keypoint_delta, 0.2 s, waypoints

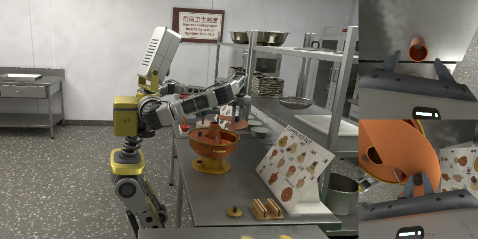R 313 396 1486, 0 100 -1, 100 0 9, 21. L 232 552 1917, 0 100 0, -99 0 12, 87. Base. Camera 690, 1 27 96, 100 -5 0

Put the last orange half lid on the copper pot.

R483504544521500502479500498 L500500500
